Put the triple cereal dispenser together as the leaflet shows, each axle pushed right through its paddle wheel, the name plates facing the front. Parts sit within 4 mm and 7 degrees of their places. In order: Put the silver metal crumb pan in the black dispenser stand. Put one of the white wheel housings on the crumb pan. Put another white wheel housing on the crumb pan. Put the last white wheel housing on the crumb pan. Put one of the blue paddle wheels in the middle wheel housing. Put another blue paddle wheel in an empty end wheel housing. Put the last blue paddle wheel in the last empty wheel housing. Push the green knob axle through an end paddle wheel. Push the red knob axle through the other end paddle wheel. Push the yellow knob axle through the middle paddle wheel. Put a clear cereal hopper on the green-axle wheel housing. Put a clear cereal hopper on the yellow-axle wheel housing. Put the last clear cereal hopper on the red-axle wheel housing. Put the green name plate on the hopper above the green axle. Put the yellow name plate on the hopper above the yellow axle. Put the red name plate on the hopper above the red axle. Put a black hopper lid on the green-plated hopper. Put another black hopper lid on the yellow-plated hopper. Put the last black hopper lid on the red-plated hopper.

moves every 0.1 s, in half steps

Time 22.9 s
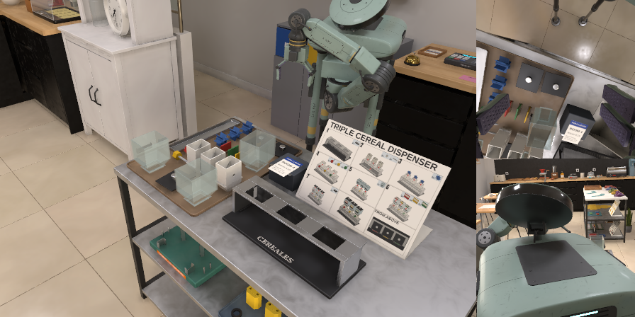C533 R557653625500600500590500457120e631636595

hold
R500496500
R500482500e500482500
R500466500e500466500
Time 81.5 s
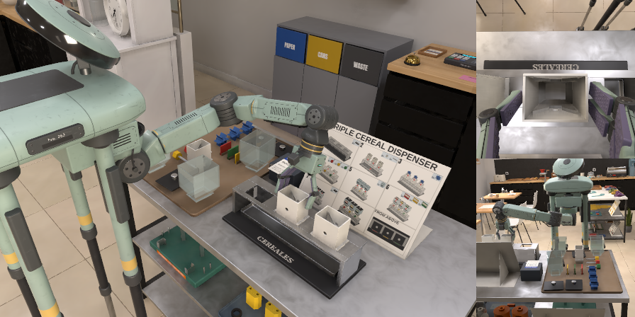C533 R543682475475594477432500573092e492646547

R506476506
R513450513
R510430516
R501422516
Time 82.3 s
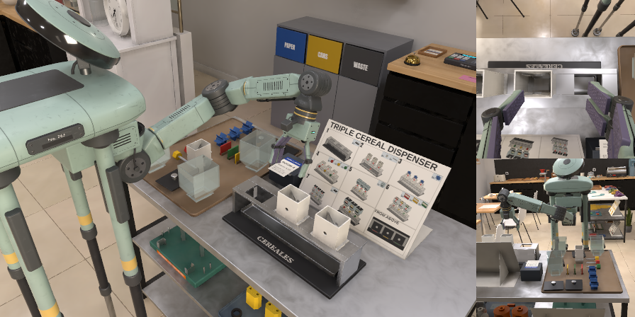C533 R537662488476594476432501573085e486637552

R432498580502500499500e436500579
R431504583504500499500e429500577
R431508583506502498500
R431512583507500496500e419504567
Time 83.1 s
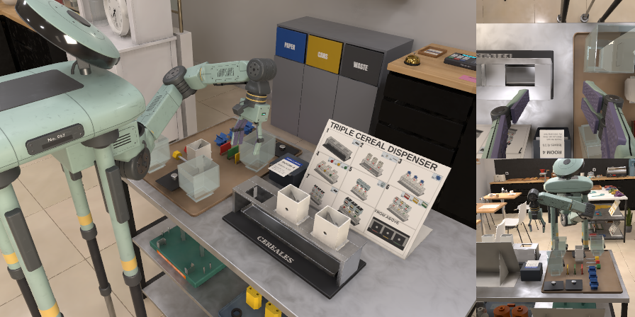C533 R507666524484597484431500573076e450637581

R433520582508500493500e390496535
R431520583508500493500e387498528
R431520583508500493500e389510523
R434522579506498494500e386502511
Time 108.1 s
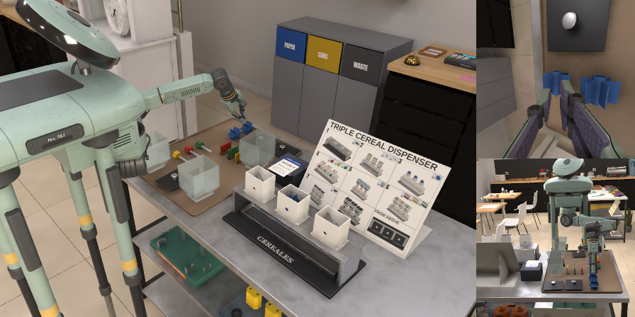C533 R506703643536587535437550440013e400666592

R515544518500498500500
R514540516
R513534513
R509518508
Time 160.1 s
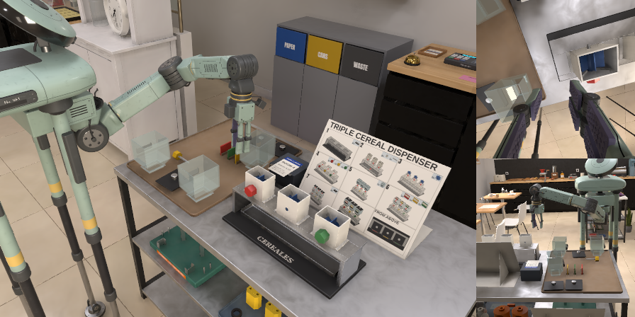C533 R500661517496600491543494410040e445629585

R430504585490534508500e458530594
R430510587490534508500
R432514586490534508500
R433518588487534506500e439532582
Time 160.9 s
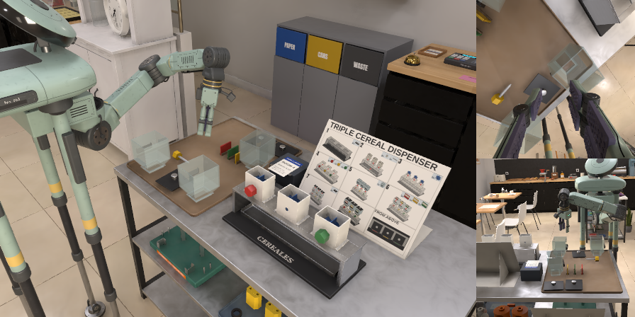C533 R472668554482596480496478402040e417639621

R441536588486532503500e409510550
R443542587486534503500e409512543
R445544586485534501500e413516536
R446548584484532501500e415512529
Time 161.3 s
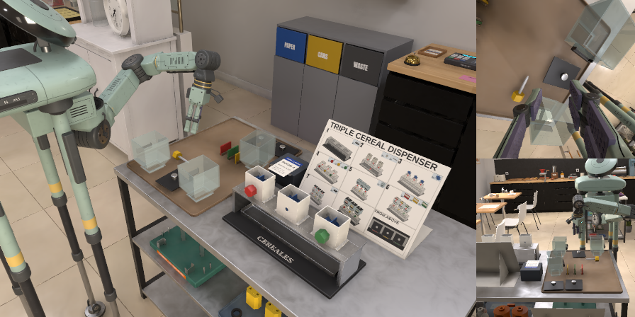C533 R459676572476594474473468409040e397642631

R450552582484530501500e419506521
R456556581483530499500e429504514
R461560577485530499500e441512512
R466568575485530499500e455516509
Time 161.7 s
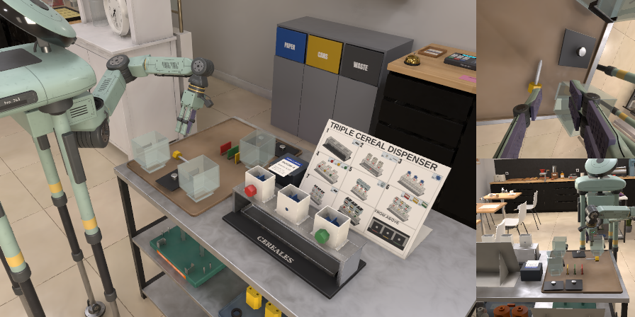C533 R449689590470590469453457423040e381645634

R474572566484530497500e468510505
R482566553487524498500e480506503
R488552538489518499500e491516505
R494530519495510497500
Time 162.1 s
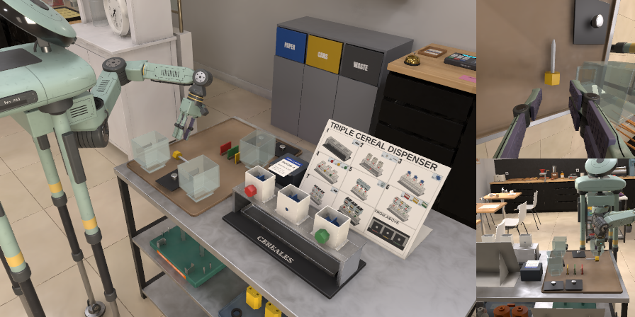C533 R444702602464586464440450438040e376648636

R498510507499504498500
hold
hold
hold
hold
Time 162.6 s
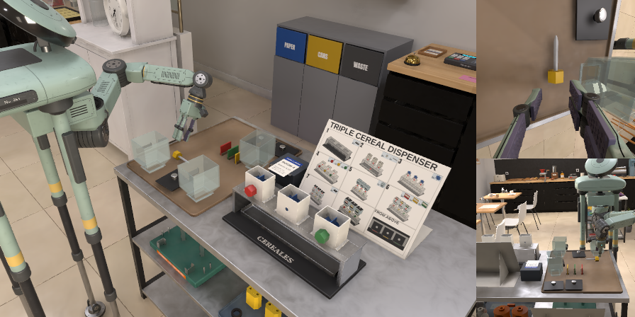C533 R444704603464587465439450439040e376649636

R493516492
R487532486
R483542482
R482544483
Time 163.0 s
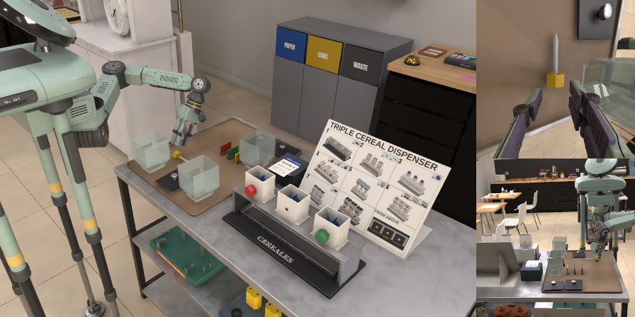C533 R441710600464587465439450439040e374651636

R484540484
R487534486
R493518492
hold
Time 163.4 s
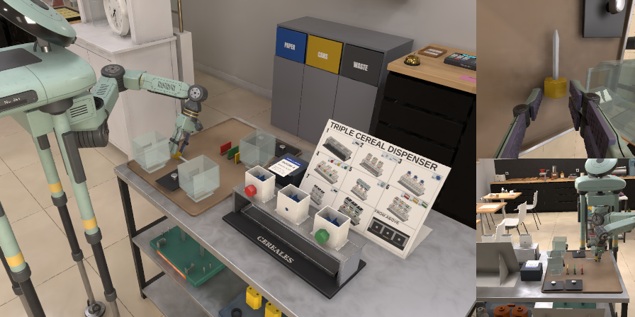C533 R439717597464587465439450439040e372655637

hold
R500500500500502500481
hold
R500500500500500500500
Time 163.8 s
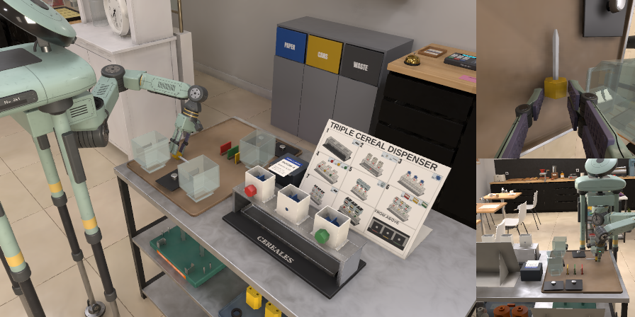C533 R439717597464587465438450440032e373655637

hold
hold
hold
hold
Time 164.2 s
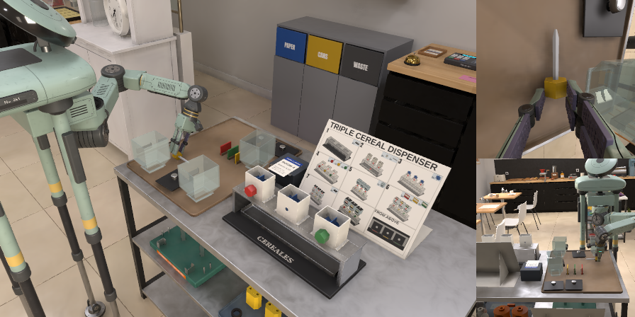C533 R439717597464587465438450439030e372655637

hold
hold
hold
R499474498503496501500
R501446496507490502500
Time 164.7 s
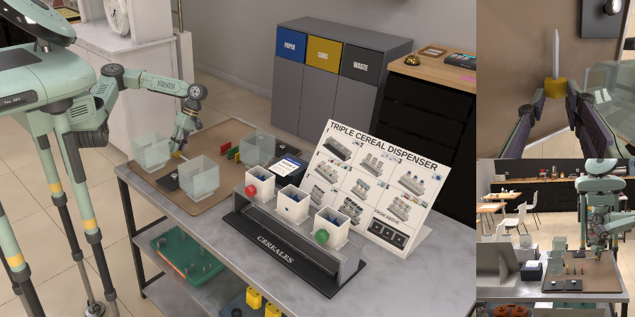C533 R439713597465587466440451437030e372654637

R502422489513482502500
R504412482516474503500
R507408477518470502500
R512406473520468502500
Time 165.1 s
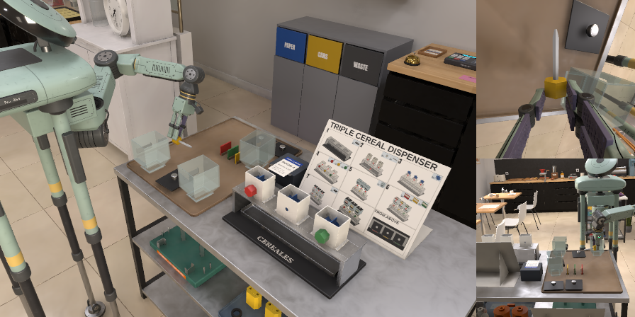C533 R440694593470591471455460421030e371639633

R517410469518466502500e509446478
R522412465516466503500e521472487
R528416459518466502500e532478489
R535422454517466501500e545478489
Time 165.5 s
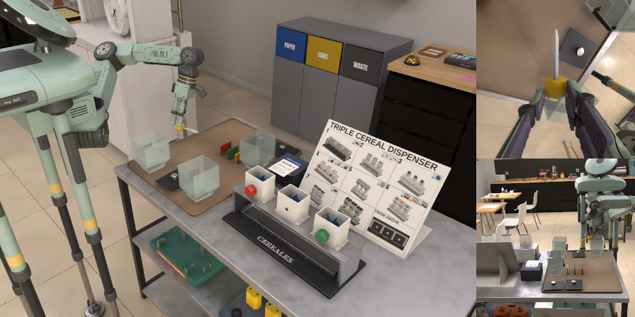C533 R445675584476594477477472407030e374630629

R541430448515468499500e555480488
R549438445515466499500e570490487
R556448441516464499500e578490482
R561458437516466497500e583488476
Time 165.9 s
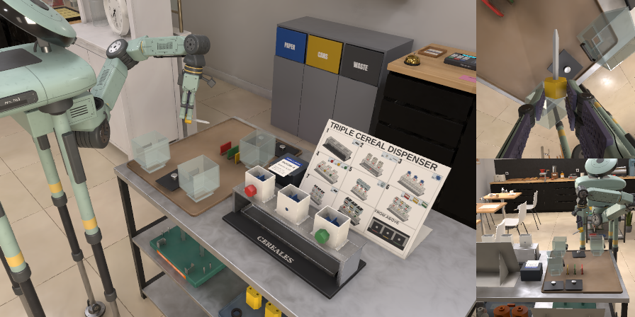C533 R456662572482597483502483401030e389626626

R566468433514466497500e587490470
R567480437511466496500e581490466
R559490448511470496500e568496469
R546496461509478495500e554504478
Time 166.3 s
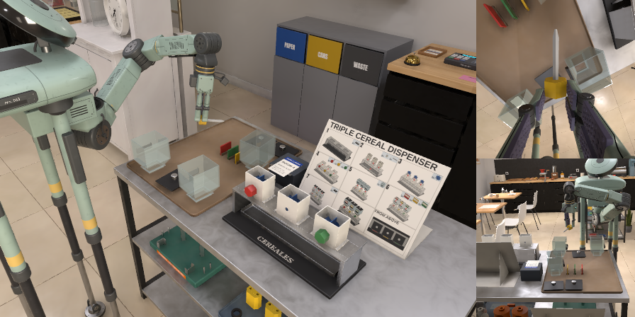C533 R470657560487599489525492403030e406624619

R525500479503488497500e528506490
hold
hold
hold
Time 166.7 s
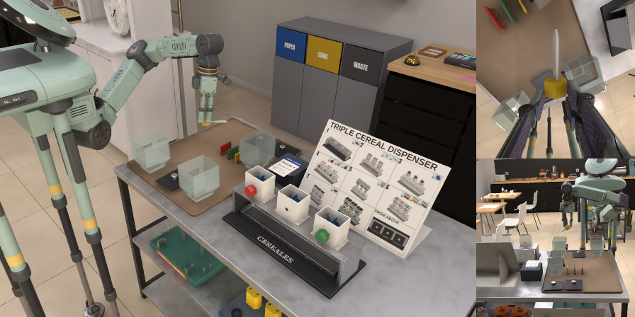C533 R472658558489599489528492404030e410624617

hold
B499497500
B497492500
B494487500
R501500497 B492483500
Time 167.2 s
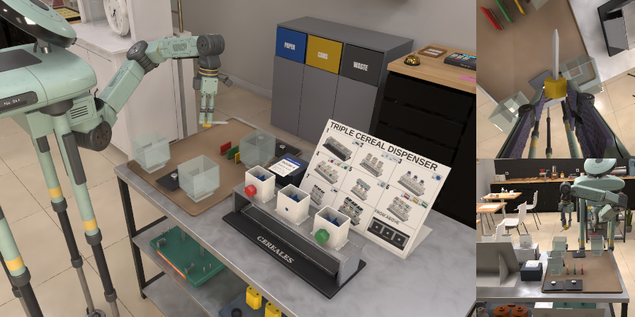C533 R473658555489599489528492404030e411625614

B490478500
B488473500
B486469500
B484466500
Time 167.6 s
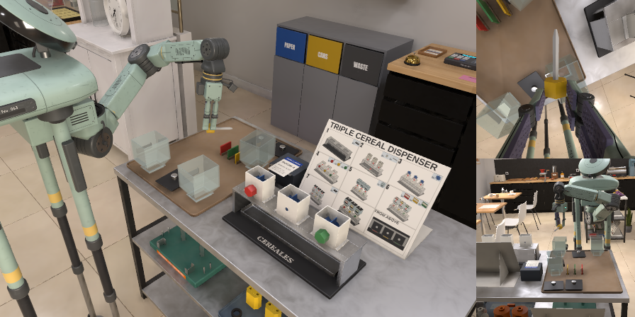C533 R477658544489599489528492404030e415625603

B483463500
B482460500
B482459500
B481459500
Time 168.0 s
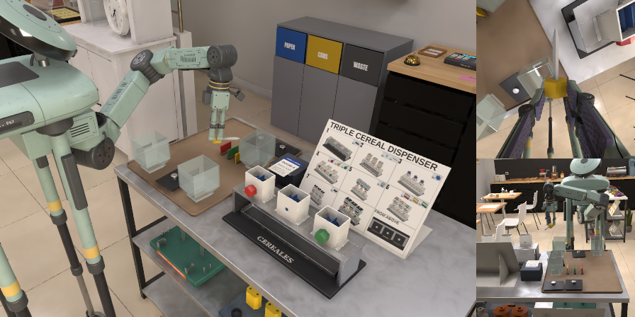C533 R484658526489599489528492404030e422625585

B481458500
B481457499
B481458499
B481459500
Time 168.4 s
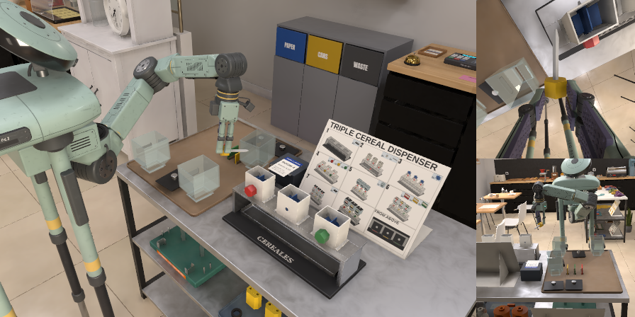C533 R491658507489599489528492404030e429624566

B483462500
B484465500
B486468500
B487472500
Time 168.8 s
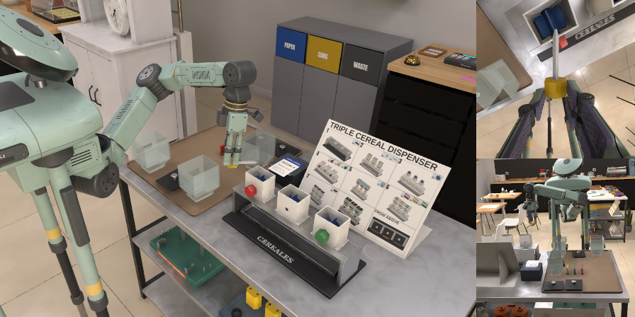C533 R496658491489599489528492404030e435624550

B489477500
B491481500
B494485500
B496490500
